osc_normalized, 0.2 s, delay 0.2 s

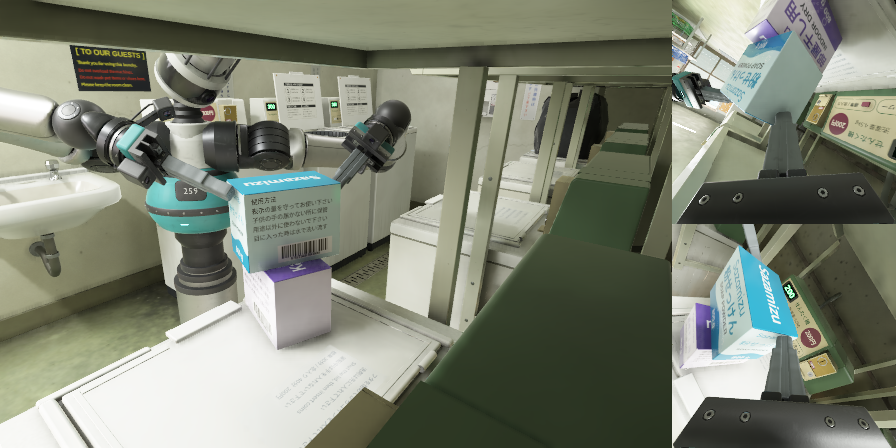R 433 103 1005, 42 84 -33, 74 -11 67, 0. L 384 267 995, 67 -63 -39, 36 74 -57, 0. Camera 942 148 1141, -92 20 -35, 20 98 2

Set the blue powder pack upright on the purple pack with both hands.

[0.004, -0.016, 0.001, 0.000, 0.000, 0.000, 0.96, -0.007, 0.015, 0.008, 0.000, 0.000, 0.000, 1.00]
